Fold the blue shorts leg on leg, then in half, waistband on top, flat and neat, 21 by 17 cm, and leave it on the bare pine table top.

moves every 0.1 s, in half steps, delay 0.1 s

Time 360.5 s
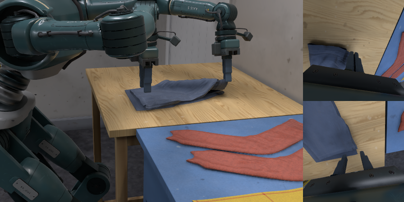C520 R498589517500600500525500403040e488535443 L564592550506597475517475405002e499536607

R502502501
R504508500502500501500
R506514500
R508518501
R508524501
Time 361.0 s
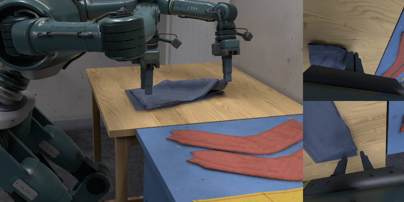C520 R499591517500600501525501403040e488537443 L564592550506597475517475405002e499536607

R509528499
R508528501
R506528502
R504526501
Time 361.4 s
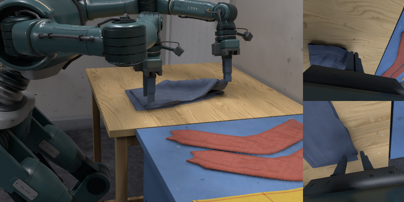C520 R501597517500600501525501403040e489540443 L564592550506597475517475405002e499536607

R504522500
R502516501
R500510500
R500504500
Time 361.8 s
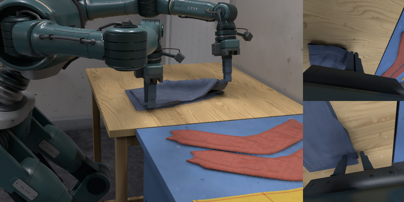C520 R501601517500600501525501403040e489542443 L564592550506597475517475405002e499536607

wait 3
R500502500
R500504500
R500506500
hold
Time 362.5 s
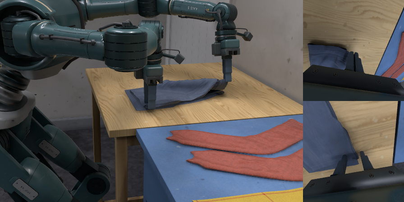C520 R501602517500600501525501403040e489542443 L564592550506597475517475405002e499536607

R500504500
R500504500
R500504500
hold
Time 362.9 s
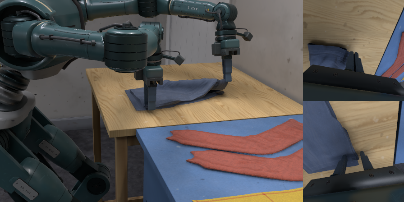C520 R501602517500600501525501403040e489543443 L564592550506597475517475405002e499536607

R500504500
hold
R500504500
hold
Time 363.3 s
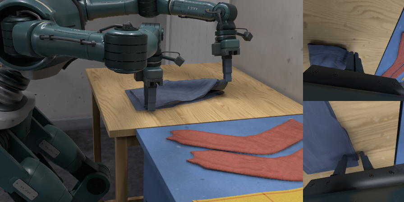C520 R501603517500600501525501403040e489543443 L564592550506597475517475405002e499536607

hold
hold
R500500500500500500492
hold
R500500500500500500492
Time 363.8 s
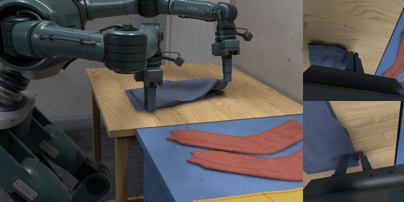C520 R501603517500600501525501403032e489543443 L564592550506597475517475405002e499536607

R500500500500500500492
R500500500500500500492
R500500500498500499492
R500500500498500499492
